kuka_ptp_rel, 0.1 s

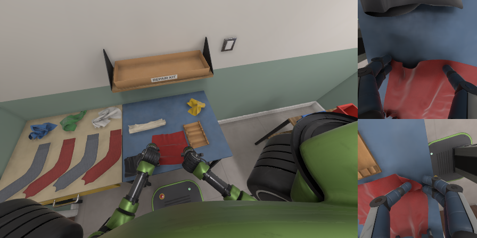R joints -37 -30 118 -32 -62 -124, 299 -125 803, 0 0 -100, -98 18 0, 21, tips 0 -21 145, 12 18 146, -12 18 146. L joints -33 -18 109 -25 -59 -139, 372 81 796, -1 0 -100, 100 3 -1, 106, tips 0 62 146, 12 -61 147, -12 -61 147. Torso joints 678. Base. Camera 98 -16 1669, 51 -12 -85, -23 -97 0

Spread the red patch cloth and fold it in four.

R: PTP_REL {A1 0.02, A2 -0.49, A3 0.35, A4 -0.03, A5 0.13, A6 0.07}
R: GRIP(40.5)
R: SET_thumb({thumb_x 0.0, thumb_y 1.2, thumb_z -0.4})
R: SET_index({index_x 0.0, index_y -2.1, index_z 0.5})
R: SET_middle({middle_x 0.0, middle_y -2.8, middle_z 0.2})
L: GRIP(105.2)
